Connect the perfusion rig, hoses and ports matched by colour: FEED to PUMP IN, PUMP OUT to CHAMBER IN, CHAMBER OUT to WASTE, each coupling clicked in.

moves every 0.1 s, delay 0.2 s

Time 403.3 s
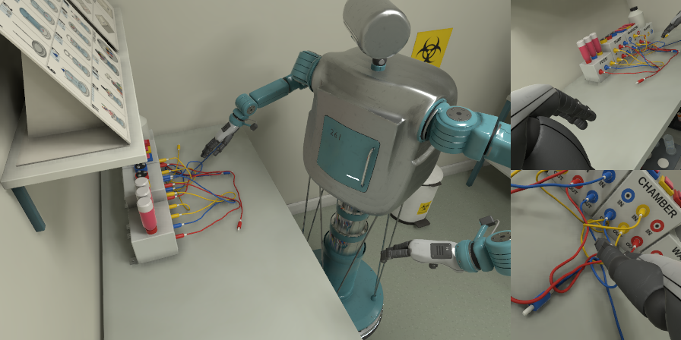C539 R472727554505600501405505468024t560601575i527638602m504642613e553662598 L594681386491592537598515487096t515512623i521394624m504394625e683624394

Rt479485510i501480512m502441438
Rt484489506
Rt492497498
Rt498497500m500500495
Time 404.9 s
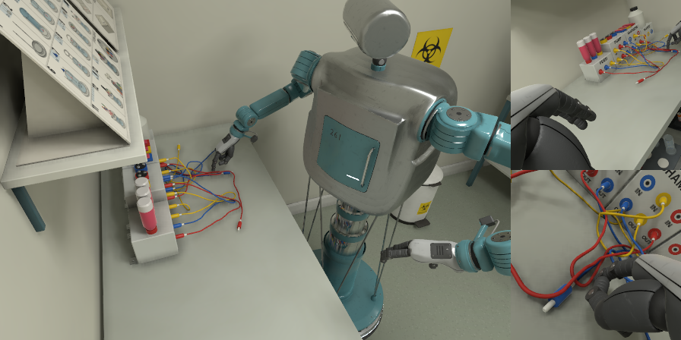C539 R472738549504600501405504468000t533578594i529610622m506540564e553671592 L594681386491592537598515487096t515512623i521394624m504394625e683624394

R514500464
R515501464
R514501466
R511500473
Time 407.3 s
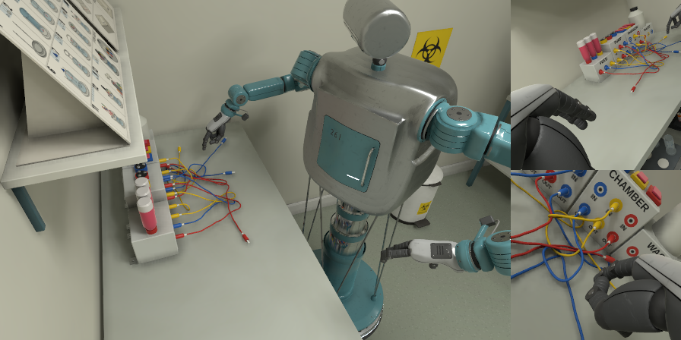C539 R457722568502600500405502467000t533578594i529610622m506540564e545665597 L595681386491592537598515487096t515512623i521394624m504394625e683624394

R442518515
R449518511
R463516507501500502500
R478512503
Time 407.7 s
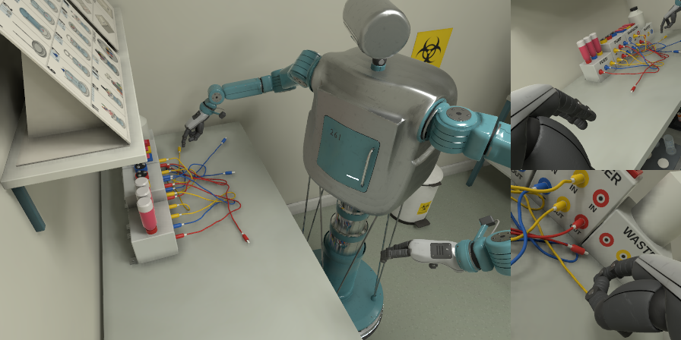C539 R436727576501600500406501467000t533578594i529610622m506540564e527666594 L594681386491592537598515487096t515512623i521394624m504394625e683624394

R491508500
R497503499500500500500
hold
hold
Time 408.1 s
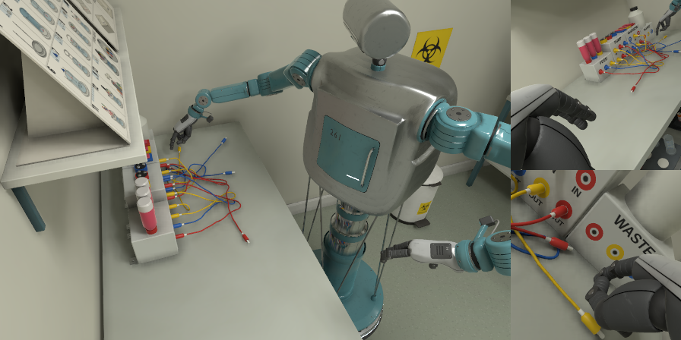C539 R425732578500600500405500467000t533578594i529610622m506540564e516667589 L594681386491592537598515487096t515512623i521394624m504394625e683624394

hold
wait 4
R502505498
R504510496
R508515494
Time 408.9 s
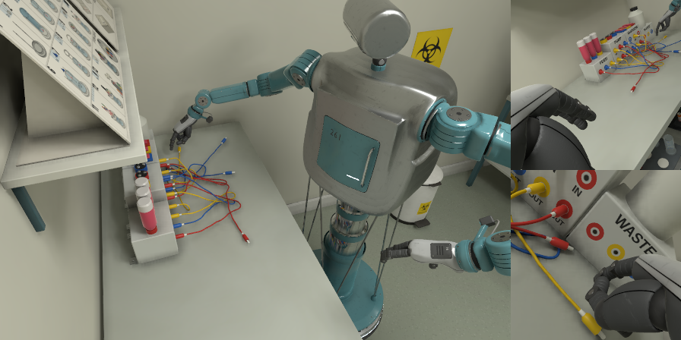C539 R425733577500600500406500467000t533578594i529610622m506540564e516667589 L594681386491592537598515487096t515512623i521394624m504394625e683624394

R510518493
R510515494
R509510496
R511505499
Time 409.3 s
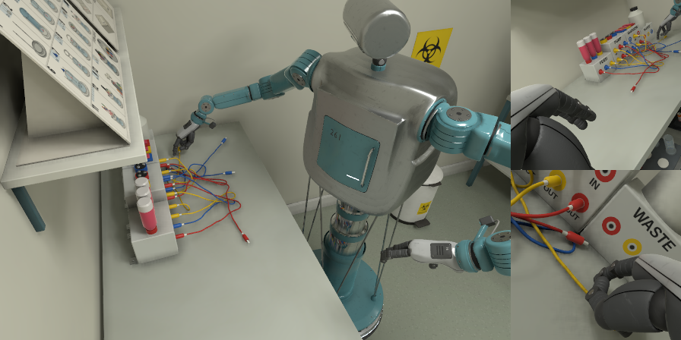C539 R428739575500600500406500467000t533578594i529610622m506540564e519670587 L594681386491592537598515487096t515512623i521394624m504394625e683624394

R513502501
R521500502
R529499501
R534500499
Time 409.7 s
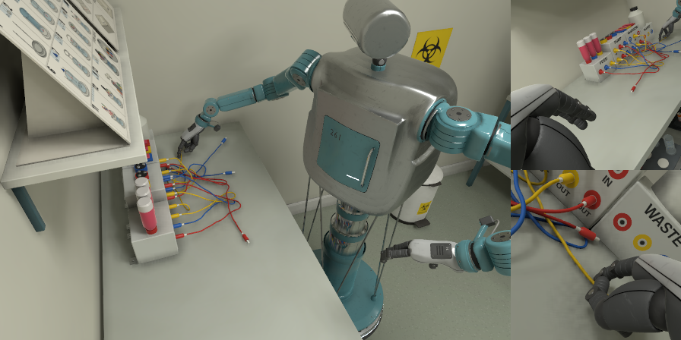C539 R434741575500600500406500467000t533578594i529610622m506540564e525671589 L594681386491592537598515487096t515512623i521394624m504394625e683624394

R533500497
R525500497
R516500498
R506496498
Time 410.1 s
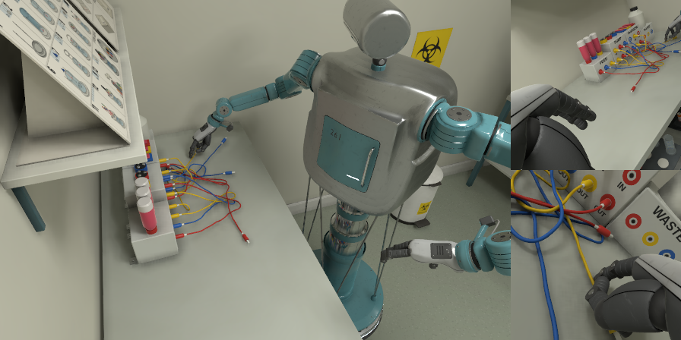C539 R447740574499600500405500467000t533578594i529610622m506540564e537671592 L594681386491592537598515487096t515512623i521394624m504394625e683624394

R498491498
R489485498
R481481495500500501500
R472483488
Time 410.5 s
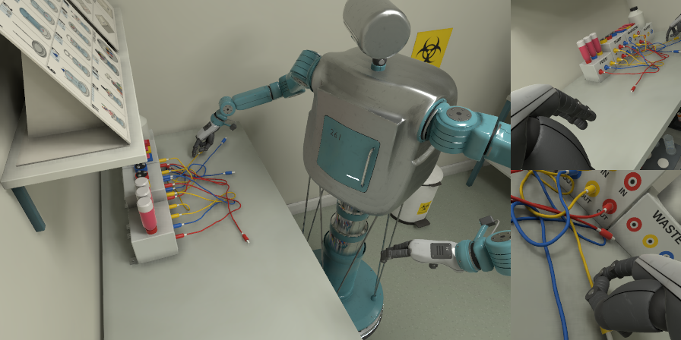C539 R447737574500600500405500467000t533578594i529610622m506540564e538669593 L594681386491592537598515487096t515512623i521394624m504394625e683624394

R464488482499500501500
R459494477499500501500
R457498474499500502500
R461502475500500502500
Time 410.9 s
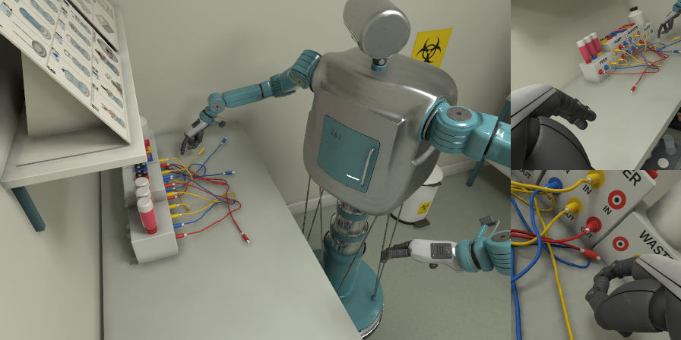C539 R433732567498600499405498467000t533578594i529610622m506540564e525670590 L594681386491592537598515487096t515512623i521394624m504394625e683624394

R468504479
R479505485500500501500
R488505490
R495504495
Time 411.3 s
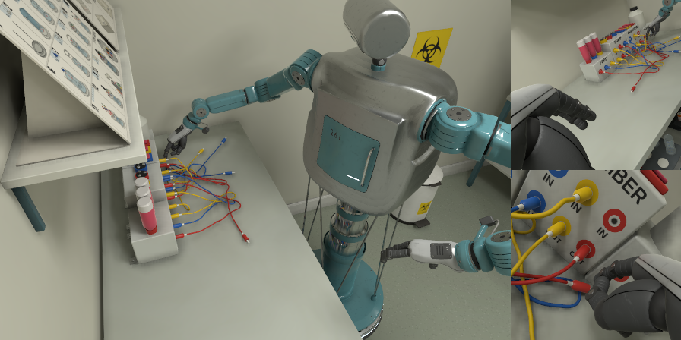C539 R420733558497600499406497467000t533578594i529610622m506540564e512671583 L594681386491592537598515487096t515512623i521394624m504394625e683624394

hold
hold
hold
R500503500
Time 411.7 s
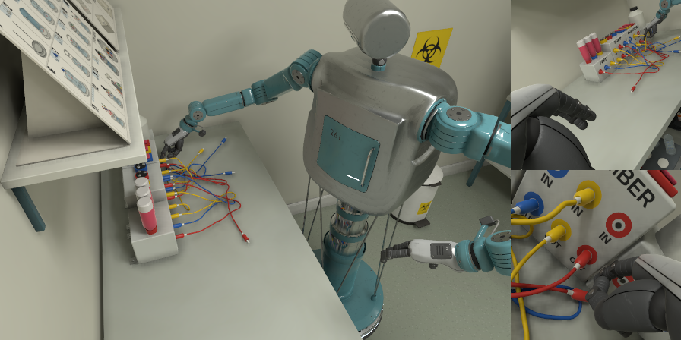C539 R418734556496600499406496467000t533578594i529610622m506540564e511672581 L594681386491592537598515487096t515512623i521394624m504394625e683624394

R500506500
R501510501
R501512501
R502511501
R502507502
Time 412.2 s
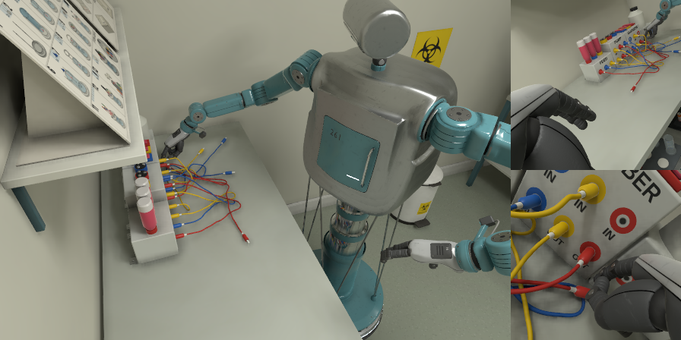C539 R419737557496600499406496467000t533578594i529610622m506540564e511673580 L594681386491592537598515487096t515512623i521394624m504394625e683624394

R503503504
R505501505
R508500508
R511500510500500499500
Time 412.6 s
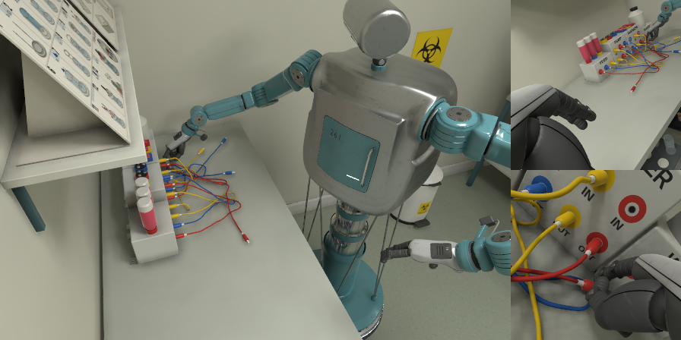C539 R420740558496600499406496467000t533578594i529610621m506540564e512673580 L594681386491592537598515487096t515512623i521394624m504394625e683624394

R515499511500500498500
R517500511501500498500
R517499510
R515499509500500499500
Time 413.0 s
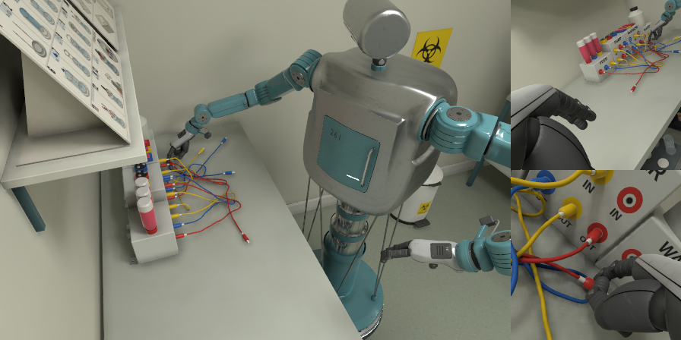C539 R425739562498600499406498467000t533578594i529610621m506540564e517672585 L594681386491592537598515487096t515512623i521394624m504394625e683624394

R512500506500500499500
R508499504
R503495501500500499500
R500491500
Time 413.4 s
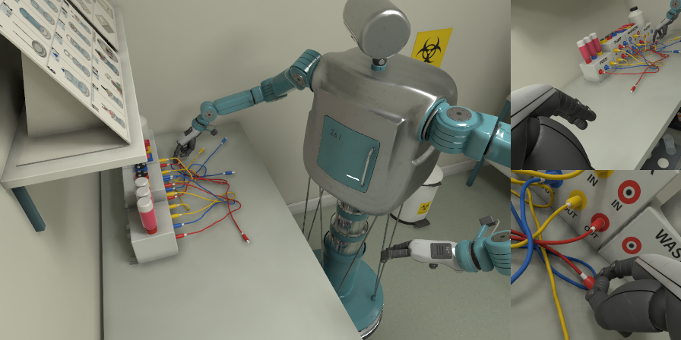C539 R431739565499600500405499467000t533578594i529610621m506540564e521671587 L594681386491592537598515487096t515512623i521394624m504394625e683624394

R499485499
R499481499
R500482499
R500487499
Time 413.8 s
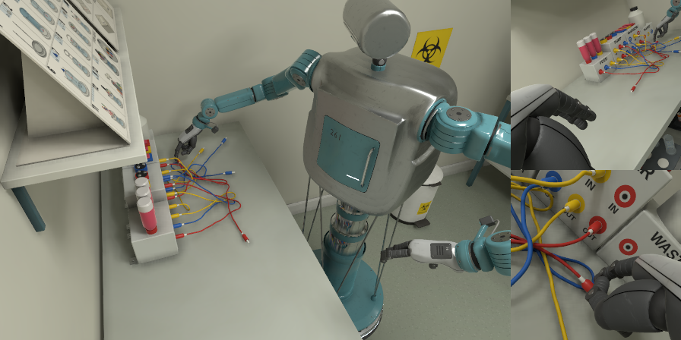C539 R431736565500600500405500467000t533578594i529610621m506540564e521670589 L594681386491592537598515487096t515512623i521394624m504394625e683624394

hold
R500498500
hold
hold
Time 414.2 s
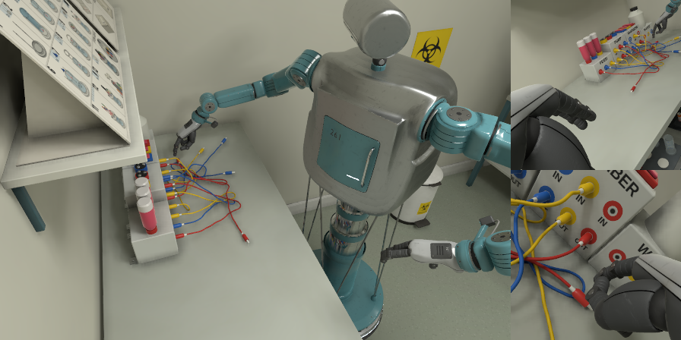C539 R431730565500600500405500467000t533578594i529610621m506540564e522668590 L594681386491592537598515487096t515512623i521394624m504394625e683624394

hold
Rt500498502i499500500
Rt498485516i495499501m500501502
Rt493453531i491498502m500501505
Rt486426527i490497502m500503508
Rt485429513i491496502m501502507
Rt488453500m501502505
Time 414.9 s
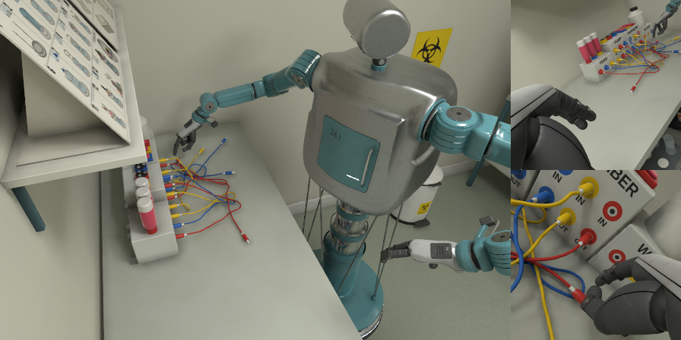C539 R431730565500600500405500467010t530550619i522609623m506541567e522668590 L594681386491592537598515487096t515512623i521394624m504394625e683624394

Rt494477495m500501503
hold
Rt499496499
hold
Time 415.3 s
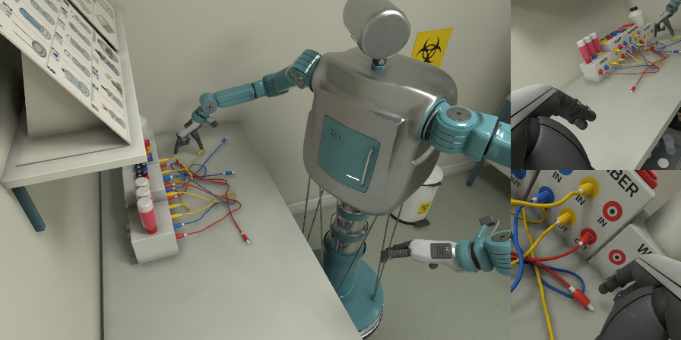C539 R431730565500600500405500467069t516491624i516605624m506543574e522668590 L594681386491592537598515487096t515512623i521394624m504394625e683624394

hold
R501492498504500501500
R502481495510500503500
R503465491517501505500
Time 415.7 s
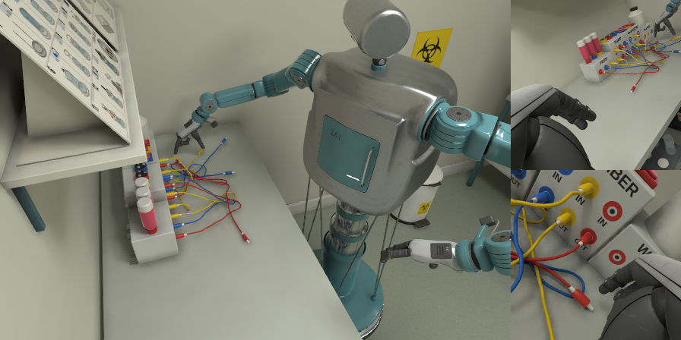C539 R431730565500600500405500467071t515488623i515605624m506543574e522668591 L594681386491592537598515487096t515512623i521394624m504394625e683624394

R504453488523501507500
R503445487526501509500
R504447488526502509500
R503458491520502507500
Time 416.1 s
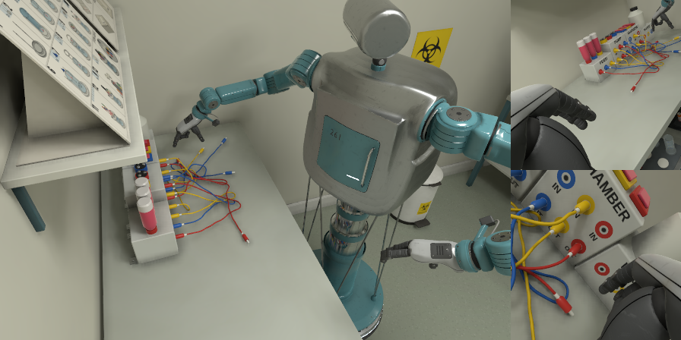C539 R432714562491596527405500468071t515488623i515605624m506543574e521664593 L594681386491592537598515487096t515512623i521394624m504394625e683624394

R502473494513501504500
R501487497507500501500
hold
hold
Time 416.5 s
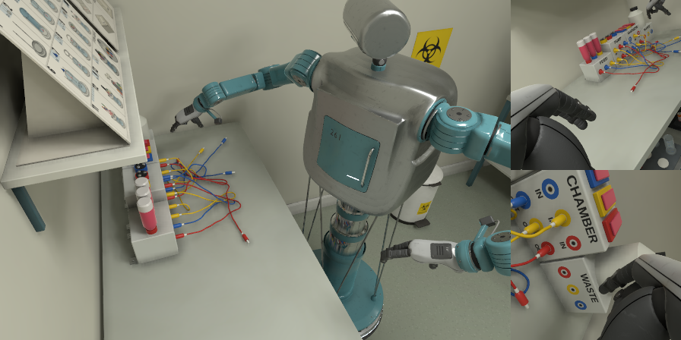C539 R433698559484585550405499470071t515488623i515605624m506543574e516660593 L594681386491592537598515487096t515512623i521394624m504394625e683624394

hold
hold
B498494500
B493481500
B487467500
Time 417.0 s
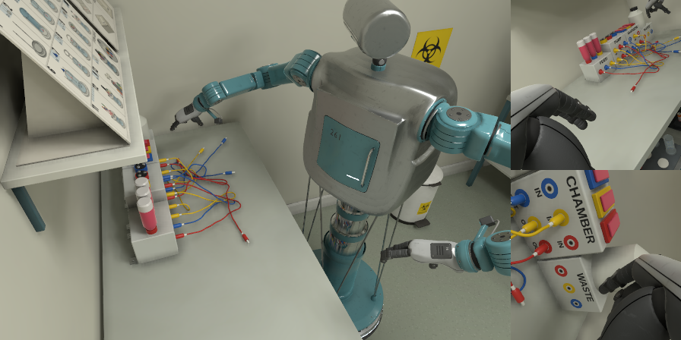C539 R433697559484585551405500470071t515488623i515605624m506543574e515660594 L594681386491592537598515487096t515512623i521394624m504394625e683624395

B483458499
B483459499
B487468500
B494483500
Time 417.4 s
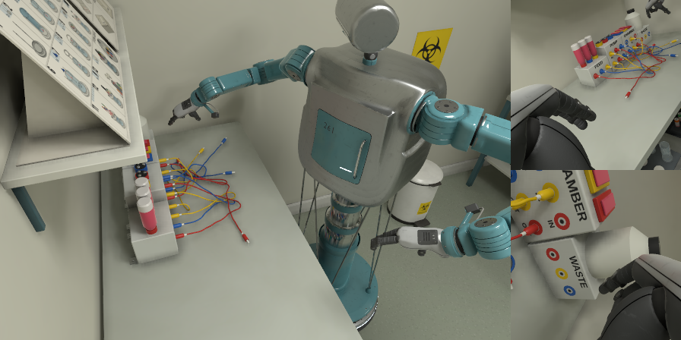C539 R427698575484585551405500470071t515488623i515605624m506543574e510660610 L589680401491592537598515487096t515512623i521394624m504394625e677624411

hold
hold
hold
hold
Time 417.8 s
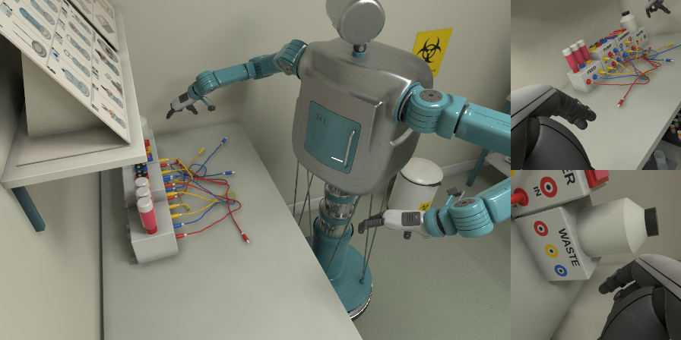C539 R425698581484585551405500470071t515488623i515605624m506543574e508660614 L586681407491593537598515487096t515512623i521394624m504394625e675624415

hold
hold
hold
hold
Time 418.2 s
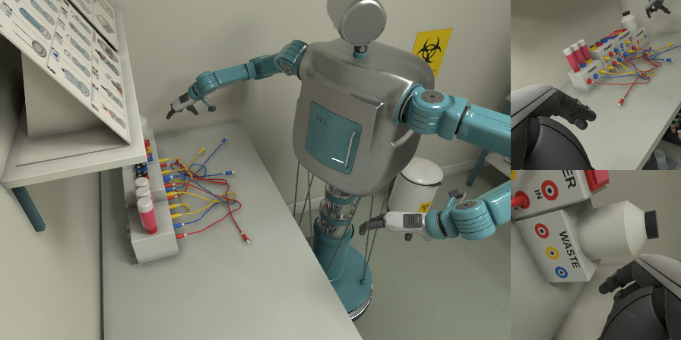C539 R425697581484585551405500470071t515488623i515605624m506543574e508660614 L586681407491592537598515487096t515512623i521394624m504394625e675624415

hold
hold
R500505500e503514495 L500505500e499500499
R500513500e506532489 L500513500e497503498
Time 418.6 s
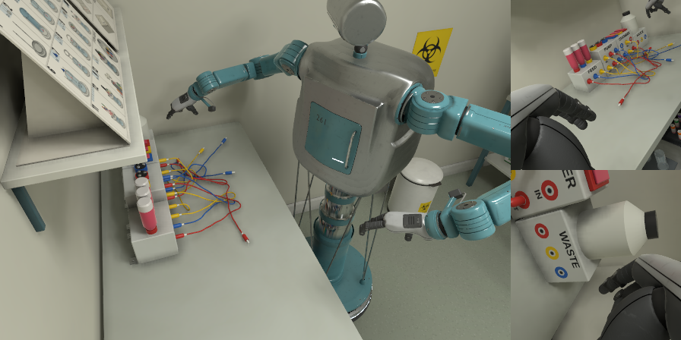C539 R425697581484585551405500470071t515488623i515605624m506543574e508660614 L586681407491592537598515487096t515512623i521394624m504394625e675624415

R500521500e507544485 L499521500e496507497
R499526499e507546484 L499526499e495511497
R499527499e506542485 L500527499e496513497
R500523500e505536488 L500522500e497513498
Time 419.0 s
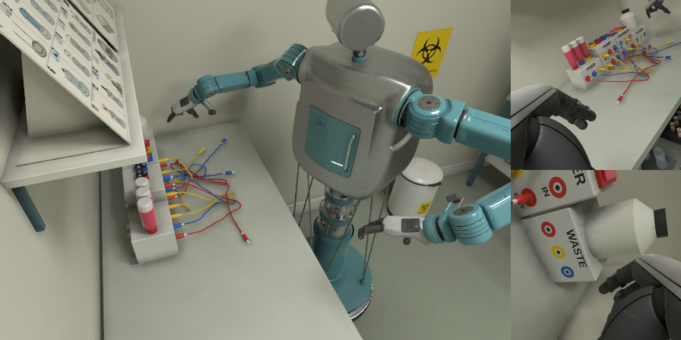C539 R425704581484585551405500470071t515488623i515605624m506543574e511676609 L586687407491592537598515487096t515512623i521394624m504394625e673627414

R501519501e504533489 L500519500500500500500e497513499
R501516500e503533489 L500517500e498512500
R500511500e501529489 L501511500e499509502
R500503500e500517492 L501503501e500503502
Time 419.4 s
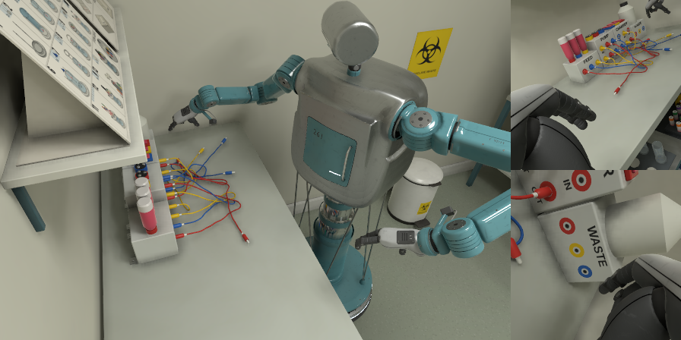C539 R425714581484585551405500470071t515488623i515605624m506543574e513691604 L586697407491592537598515487096t515512623i521394624m504394625e672632413

Re500505496
hold
hold
hold
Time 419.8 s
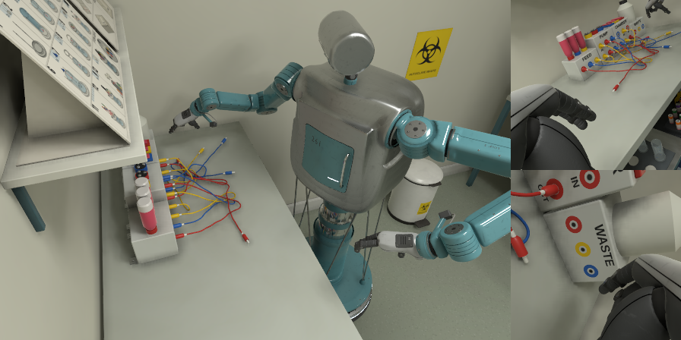C539 R425715581484585551405500470071t515488623i515605624m506543574e513695602 L586698407491592537598515487096t515512623i521394624m504394625e672633414

hold
hold
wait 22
R497505490t500501500i500496501
R493512479t500506502i500488502
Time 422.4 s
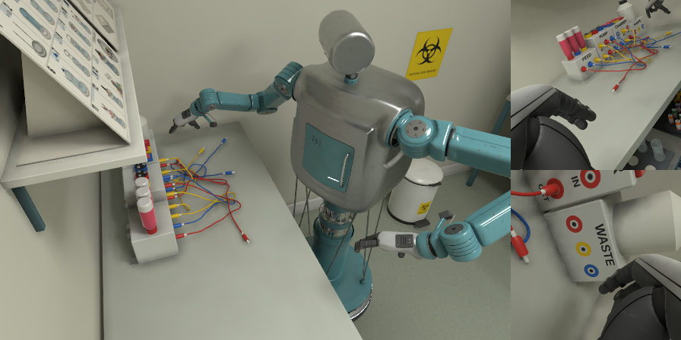C539 R425715581484585551405500470071t515488623i515605624m506543574e513695602 L586698407491592537598515487096t515512623i521394624m504394625e672633414

R488522465t500511501i500483497
R485531456500499500500t500514500i500486494
R486535460t500511498i500489487
R489535473t500509493i501489486
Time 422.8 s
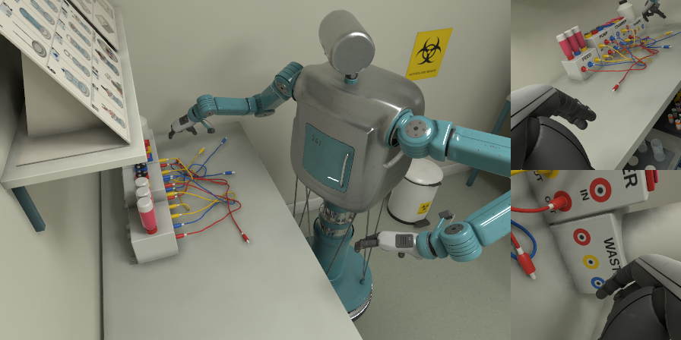C539 R422722570484585551405500470055t515496625i515589624m506543574e506698595 L586698407491592537598515487096t515512623i521394624m504394625e672633414

R494528487t500511486i501489489 L500500500
R498519498t501510485i501490495
R500510502t501511489
Rt501511494i501495500
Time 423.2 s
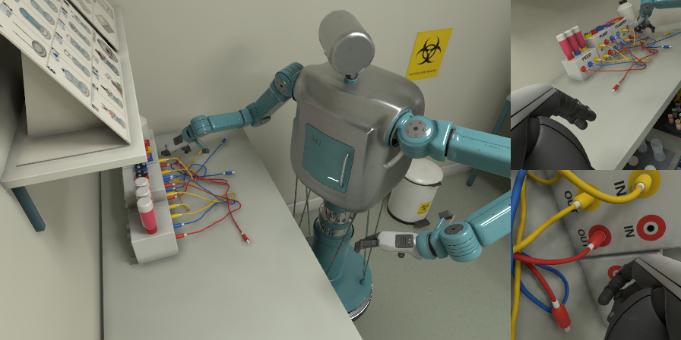C539 R418734560484584551405500470035t516510618i516576609m506543574e504702589 L586698407491592537598515487096t515512623i521394624m504394625e672633414

Rt501510498i501495500
Ri500499500
Rt500504498i501493497m500500499
Rt500496500i500498500m500501500
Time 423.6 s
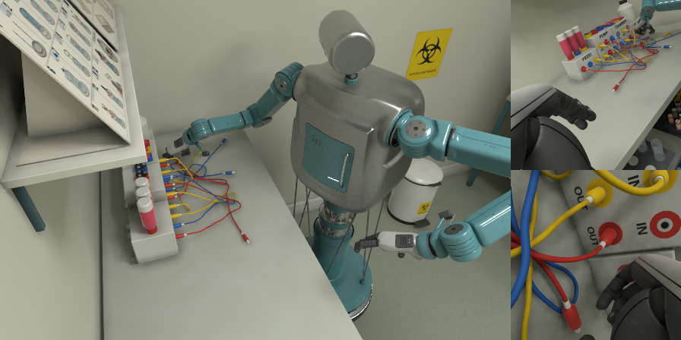C539 R418736561484585551405500469016t517524606i518568608m506543574e505702589 L586698407491592537598515487096t515512623i521394624m504394625e672633414

Rt500501500
Rt500502501m500500501
hold
R504500499496498499500t500507497i501492497m500500499
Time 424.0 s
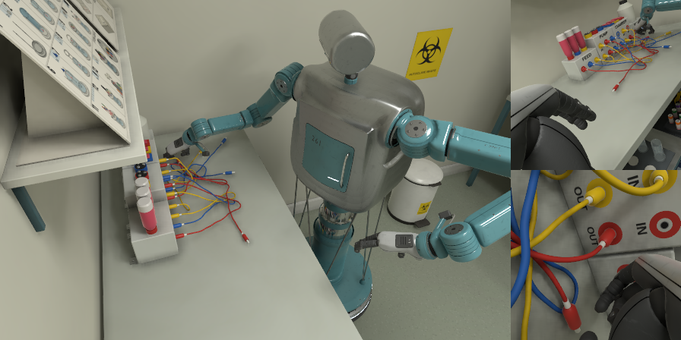C539 R418736561484585551405500469015t517525606i518565607m506544574e505702589 L586698407491592537598515487096t515512623i521394624m504394625e672633414

R511500497490495497500t502516493i503484492m500500497
R515502497490495497500t501500501i500502501m500500501
R513505498495498498500t500495503m500500502
R508507499i498510504m500500502
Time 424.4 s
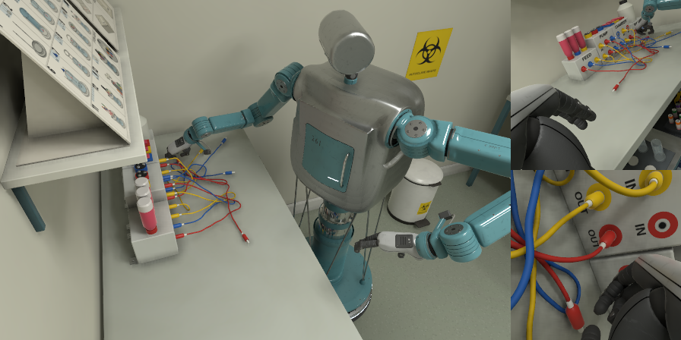C539 R421737560484589543406500465000t518537603i519555603m506544572e509702592 L586698407491592537598515487096t515512623i521394624m504394625e672633414

R503506499
R499505499
R495503498
R493504498
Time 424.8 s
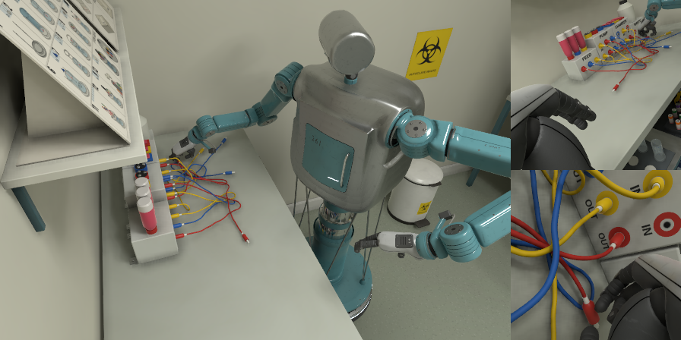C539 R424739559485590540406500465010t517529607i518565607m506544574e511702592 L586698407491592537598515487096t515512623i521394624m504394625e672633414

R493506498i500500501
R494507498
R496508499
R497509500i499502502
